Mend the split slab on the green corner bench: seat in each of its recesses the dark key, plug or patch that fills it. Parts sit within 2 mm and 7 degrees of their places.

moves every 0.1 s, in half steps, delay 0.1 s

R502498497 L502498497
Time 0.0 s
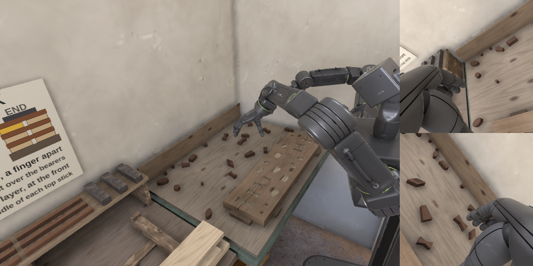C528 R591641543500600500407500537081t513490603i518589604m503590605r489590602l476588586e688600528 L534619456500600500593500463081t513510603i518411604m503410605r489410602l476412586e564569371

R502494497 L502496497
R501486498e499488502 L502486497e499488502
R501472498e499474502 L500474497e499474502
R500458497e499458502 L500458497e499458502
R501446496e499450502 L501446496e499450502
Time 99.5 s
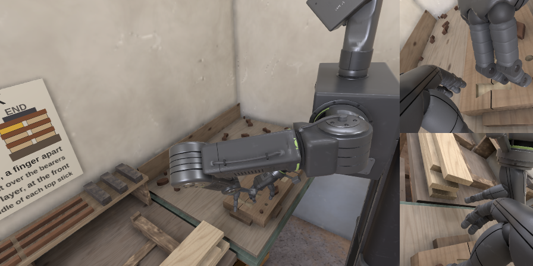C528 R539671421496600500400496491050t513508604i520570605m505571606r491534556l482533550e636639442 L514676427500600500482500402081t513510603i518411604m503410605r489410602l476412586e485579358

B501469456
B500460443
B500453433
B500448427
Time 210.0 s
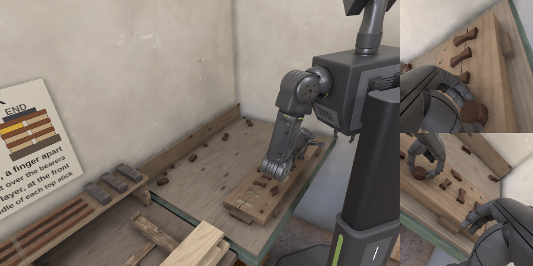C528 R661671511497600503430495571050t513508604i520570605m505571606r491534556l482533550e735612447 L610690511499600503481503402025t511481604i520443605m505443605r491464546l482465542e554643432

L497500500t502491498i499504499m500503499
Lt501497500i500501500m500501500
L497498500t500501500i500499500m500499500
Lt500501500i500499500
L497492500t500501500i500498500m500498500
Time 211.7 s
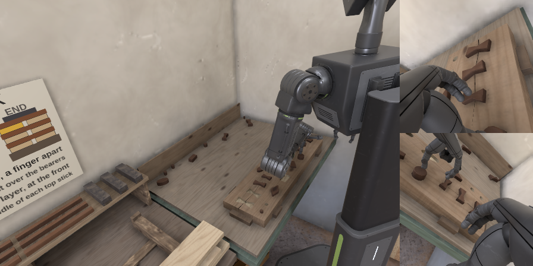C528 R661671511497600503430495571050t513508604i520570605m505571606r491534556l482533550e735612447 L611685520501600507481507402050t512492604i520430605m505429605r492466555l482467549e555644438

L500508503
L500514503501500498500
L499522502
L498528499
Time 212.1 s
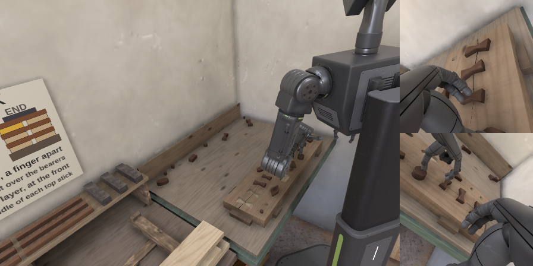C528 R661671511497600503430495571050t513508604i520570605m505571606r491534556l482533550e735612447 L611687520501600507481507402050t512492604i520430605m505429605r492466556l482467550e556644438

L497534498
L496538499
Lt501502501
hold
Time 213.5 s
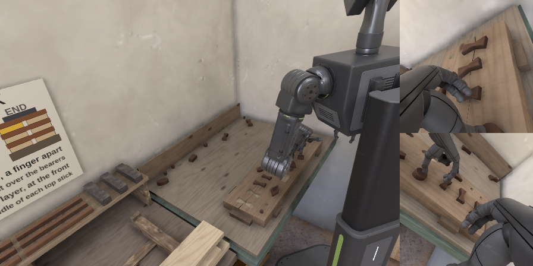C528 R661671510497600504430495571050t513508604i520570605m505571606r491534556l482533550e734612447 L611688519502600505481506402043t513485605i520430605m505429605r492466556l482467550e555644438

L501532513t500515500e504502508
L501532513t500515500
L498532506
L493534495t502510500
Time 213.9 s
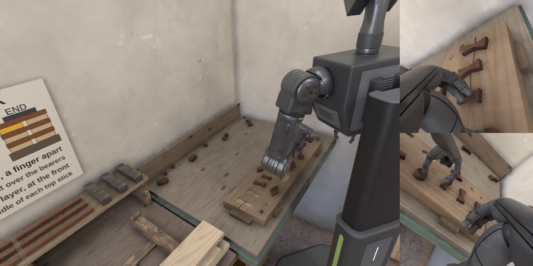C528 R661671510497600504430495571050t513508604i520570605m505571606r491534556l482533550e735612447 L612688521502600505481505402049t512491604i520430605m505429605r492466556l482467550e556644440

hold
hold
Lt502507501
hold
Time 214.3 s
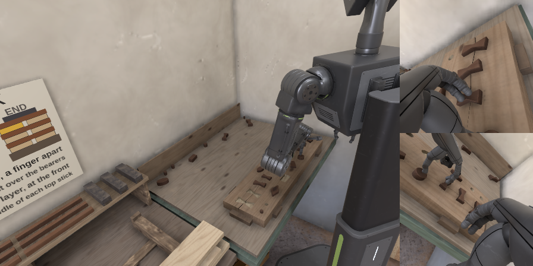C528 R661671511497600504430495571050t513508604i520570605m505571606r491534556l482533550e735612447 L612688521502600504481505402051t512493604i520430605m505429605r492466556l482467550e556644441

Lt503508501
Lt503508501
L493520495
L493496495
L493486490
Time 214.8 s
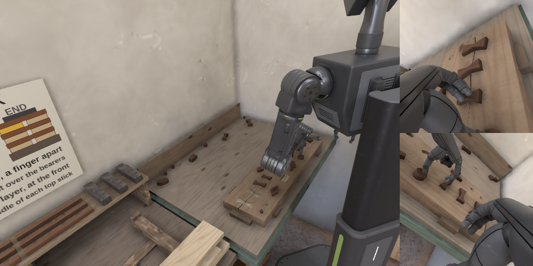C528 R661671510497600504430495571050t513508604i520570605m505571606r491534556l482533550e735612447 L612688521502600504481505402049t512492605i520430605m505429605r492466556l482467550e556644440

L491484481507500500500
L491490479504502501500t500501499
L494502484t498495499
L497508493t498493499
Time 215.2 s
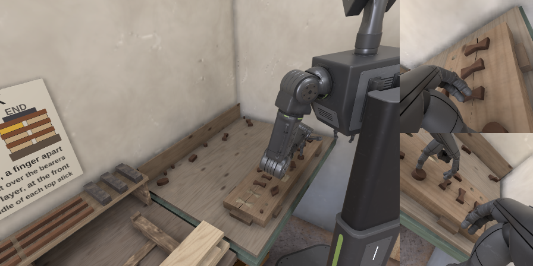C528 R661671511497600503430495571050t513508604i520570605m505571606r491534556l482533550e735612447 L610686519501600506480506402056t514499605i520430605m505429605r492466556l482467550e554644437

L500510497
L498508496
L496504492
L494504488t500499500
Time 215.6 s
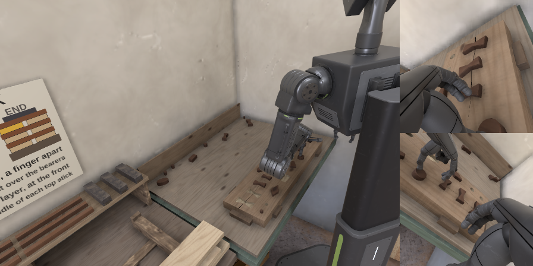C528 R661671511497600503430495571050t513508604i520570605m505571606r491534556l482533550e735612447 L610687518501600507480507402050t513493604i520430605m505429605r492466556l482467550e554644437

L492504487
L492506487
L492506487
L494506488t498505500
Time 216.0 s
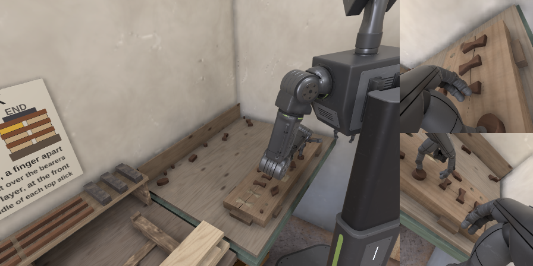C528 R661671511497600503430495571050t513508604i520570605m505571606r491534556l482533550e735612447 L609687517501600507480507402045t514487604i520430605m505429605r492466556l482467550e553643435

Lt498508500
Lt497510501
Lt497511501
Lt497512500
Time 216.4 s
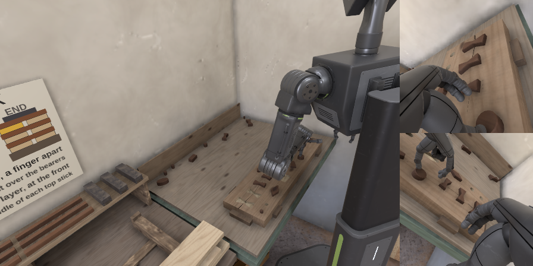C528 R661671511497600503430495571050t513508604i520570605m505571606r491534556l482533550e735612447 L609687516501600507480507402044t514486604i520430605m505429605r492466556l482467550e553643434

Lt497513500
L496504495t497513499
L497496498t499504500
L499488502t501496500
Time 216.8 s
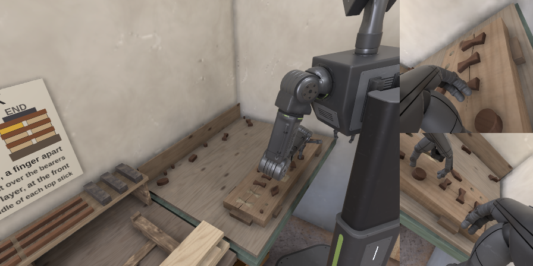C528 R661671511497600503430495571050t513508604i520570605m505571606r491534556l482533550e735612447 L609688516501600506480506402056t511498604i520430605m505429605r492466556l482467550e553643434

L505490513t501494500
L511494525t501495500
L510498524
hold
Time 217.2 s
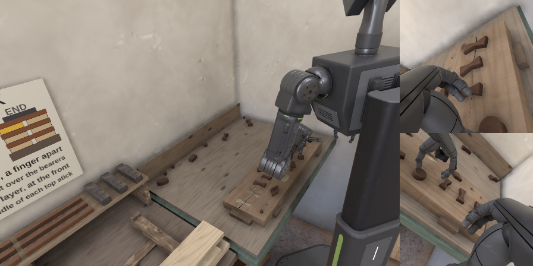C528 R661671511497600503430495571050t513508604i520570605m505571606r491534556l482533550e735612447 L610687518501600507480507402051t512493604i520430605m505429605r492466556l482467550e553644436

hold
hold
hold
L500504497
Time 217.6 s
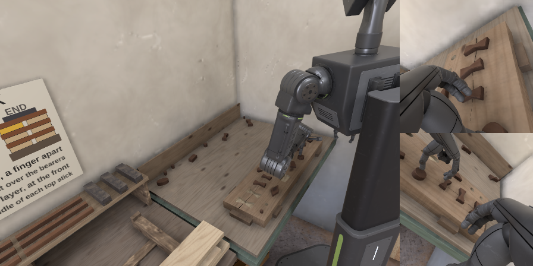C528 R661671511497600503430495571050t513508604i520570605m505571606r491534556l482533550e735612447 L610687519501600507480507402050t512492604i520430605m505429605r492466556l482467550e554644437

L501508498501498498500
L500516497
L498520496
L495526494
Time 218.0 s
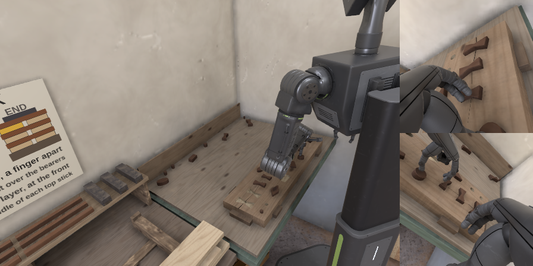C528 R661671511497600503430495571050t513508604i520570605m505571606r491534556l482533550e735612447 L611688519502600507481507402050t512493604i520430605m505429605r492466556l482467550e555644437

L493532495
L496532499t502500501
L498526506502500501500
L500526510
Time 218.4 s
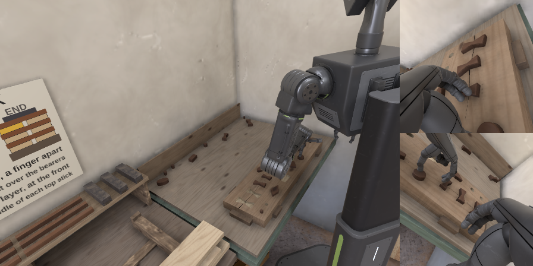C528 R661671510497600504430495571050t513508604i520570605m505571606r491534556l482533550e735612447 L611689519502600506481506402052t511494604i520430605m505429605r492466556l482467550e555644437

L500524510t504497501
L499524504t504494501
L496524499t505492501
Lt506490501
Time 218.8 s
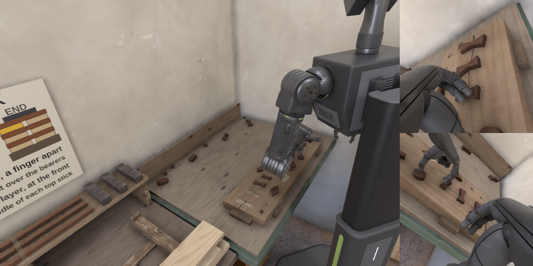C528 R661671510497600504430495571050t513508604i520570605m505571606r491534556l482533550e735612447 L611689520501600505480505402056t510498604i520430605m505429605r492466556l482467550e556644439

Lt506489501
Lt506488501
Lt506487501
Lt507487501
Lt507486501
L498526503t507485501
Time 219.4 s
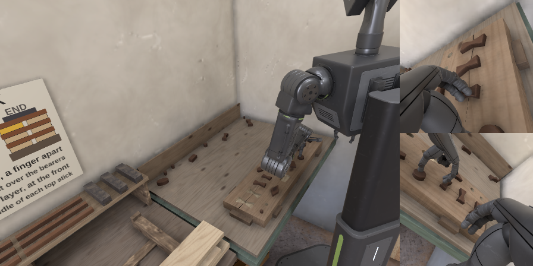C528 R661671510497600504430495571050t513508604i520570605m505571606r491534556l482533550e735612447 L611689520501600504480504402054t511496604i520430605m505429605r492466556l482467550e556644439

L500526507t507485501
L502528511t508484500
L502528511t508483500
Lt508482500
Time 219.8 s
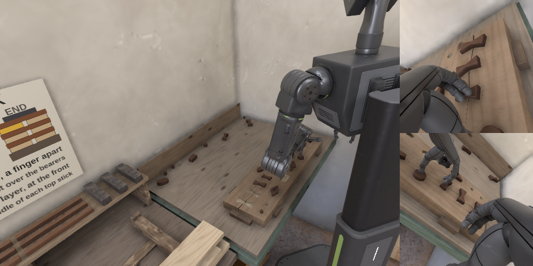C528 R661671510497600504430495571050t513508604i520570605m505571606r491534556l482533550e735612447 L611689520501600504480504402055t511497604i520430605m505429605r492466556l482467550e556644439

L497526500t509480500
L495526497t509478499
Lt509477499
Lt509477499
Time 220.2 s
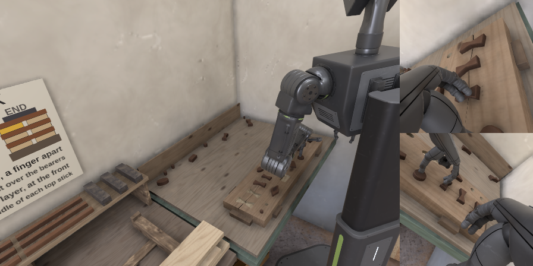C528 R661671510497600504430495571050t513508604i520570605m505571606r491534556l482533550e735612447 L611689520501600504480504402054t511496604i520430605m505429605r492466556l482467550e556644440

hold
Lt509478498
Lt510478498
R500500507 L495524504
R496490517 L471512499508492499500t510478498
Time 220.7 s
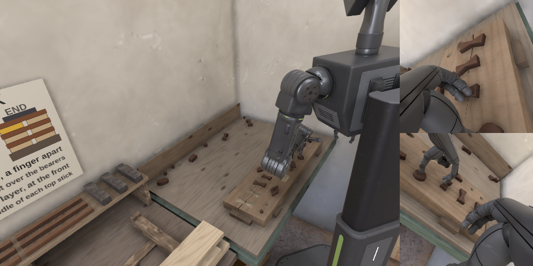C528 R661671510497600504430495571050t513508604i520570605m505571606r491534556l482533550e735612447 L611689520501600504480504402052t512494605i520430605m505429605r492466556l482467550e556644439

R493478527 L441494493507484500500e466492466
R489464539 L410476485506476499500t507480497
R489456543 L391454481506472499500t501491498
R485448546 L382442472503470500500t494512501
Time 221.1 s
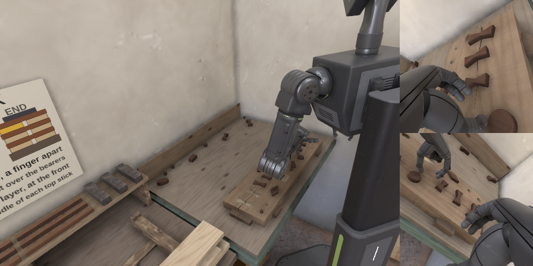C528 R660668514497600503430495571050t513508604i520570605m505571606r491534556l482533550e735613450 L603688519500600505487505401032t521475603i520430605m505429605r492466556l482467550e551643435

R485444546 L379438470502470501500t492518502
R486444547 L379438470500470500500t492517502
R485446548 L379438470499470502500t496510500e431462458
R487446550 L380438471497470500500t498505500
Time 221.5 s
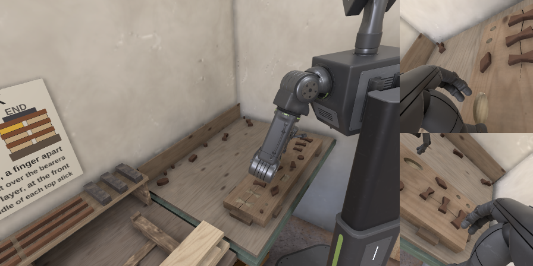C528 R658659522497600503430496571050t513508604i520570605m505571606r491534556l482533550e735614460 L583678514500600506504506400045t515487604i520430605m505429605r492466556l482467550e540639426

R486448547 L379438473499470502500t499502500
R487452542 L380438471497470500500
R489458536 L379438470499470502500
R492466529 L380438471497470500500
